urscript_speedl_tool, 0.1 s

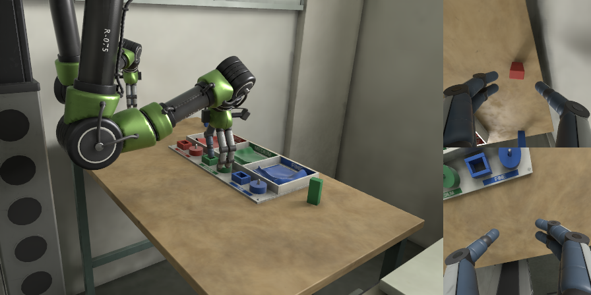R 4 375 914, 0 100 0, 45 0 -89, 60, tips 0 -39 145, 12 38 147, -12 38 146. L -352 393 1497, 0 100 0, -22 0 98, 61, tips 0 39 145, 12 -39 147, -12 -39 146. Base. Camera 513, 1 35 93, 100 -4 0

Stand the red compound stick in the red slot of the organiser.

speedl(in_tool([0.000, 0.000, 0.000, 0.00, 0.00, 0.00]), a=5) # right
rq_move(133) # right
set_thumb([0.000, 0.000, 0.000]) # right
set_index([0.000, 0.000, 0.000]) # right
set_middle([0.000, 0.000, 0.000]) # right
speedl(in_tool([0.009, 0.004, 0.083, 0.00, 0.00, 0.00]), a=5) # left
rq_move(141) # left
set_thumb([0.000, -0.042, 0.000]) # left
set_index([0.000, 0.039, -0.001]) # left
set_middle([0.000, 0.043, 0.000]) # left
set_base([0.000, 0.000, 0.00])
